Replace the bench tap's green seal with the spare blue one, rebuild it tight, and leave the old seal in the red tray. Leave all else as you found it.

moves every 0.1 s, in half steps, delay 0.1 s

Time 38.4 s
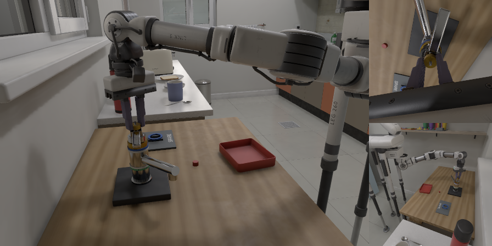C520 R467558410500600500427500432022e552517385

R497500501499382502500
R498500499499382502500
R497500501499382502500
R498500499499382502500
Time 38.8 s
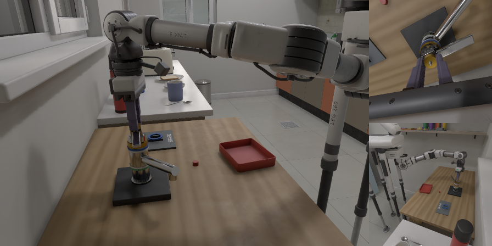C520 R467558410500600500501500400022e553515385

R497500501499382502500
R498500499499384502500
R497500501499384502500
R498500499498382499500
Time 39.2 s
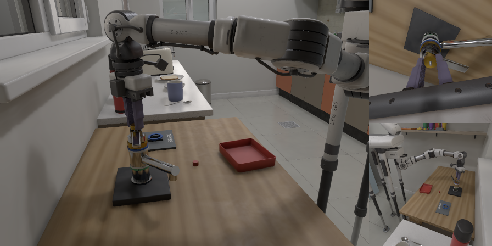C520 R467558410500600500575501433022e553512385

R498500499498382499500
R498500499498382499500
R498500499498382499500
R498500499498382499500
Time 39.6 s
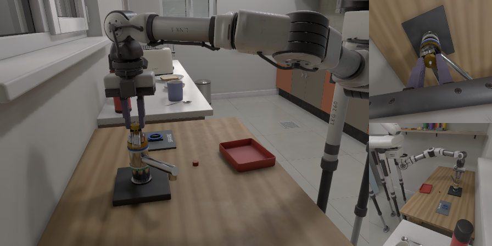C520 R467558410500600500600500510022e554509386

R498500499498382499500
R498500499500406500500
R497500501499450502500
hold
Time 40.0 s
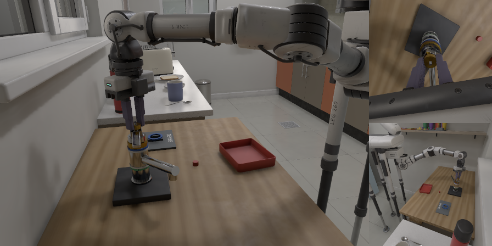C520 R467558410500600500564500577022e554507388

hold
R498500499
R498500499500500500512
hold
hold
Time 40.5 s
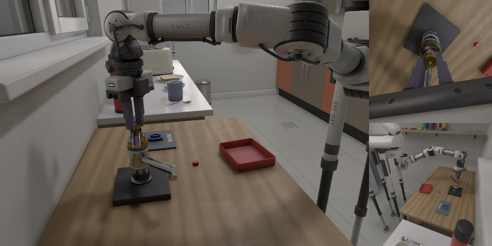C520 R467558410500600500558500581022e554506388

hold
hold
R500500500
R500500500500524500500
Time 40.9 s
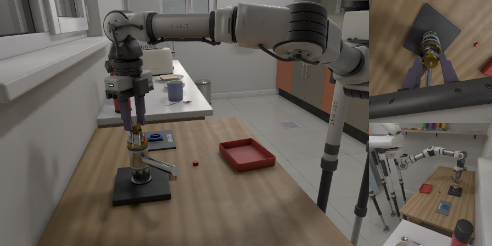C520 R467558410500600500558500581034e554506388

R500500500500566500500
R500500500500598500500
R500500500500608500500
R500500500500610500500
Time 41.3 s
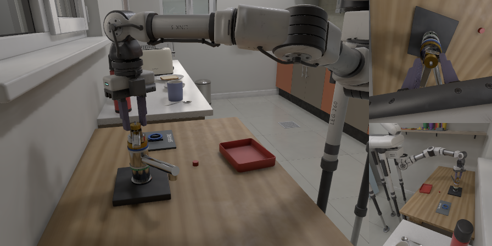C520 R467558410500600500585500553034e554508387

R500500500500610500500
R500500500500610500500
R500500500500610500500
R500500500500610500500
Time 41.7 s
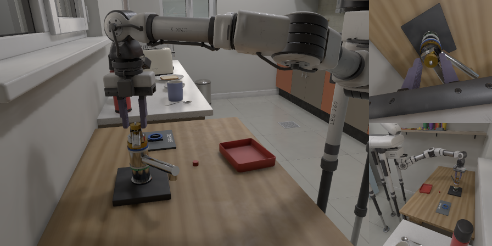C520 R467558410500600500598500479034e554510386

R500500500501610498500
R500500500501610498500
R500502500502610501500
R500500500502610501500
